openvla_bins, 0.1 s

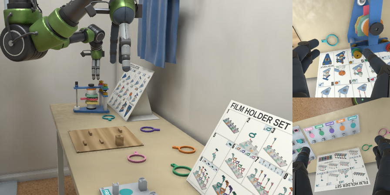R -59 -87 753, -3 97 22, -22 -22 95, 126, tips 0 -75 146, 12 74 147, -12 74 147. L -269 -120 1717, -2 98 20, -7 -20 98, 89, tips 0 54 146, 12 -52 147, -12 -52 147. Base. Camera 481, 3 -98 -22

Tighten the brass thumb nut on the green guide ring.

128 128 128 128 128 128 255 128 128 128 128 128 128 128 128 128 119 128 112 129 128 128 181 128 128 128 128 128 128 128 128 128 128 128 128
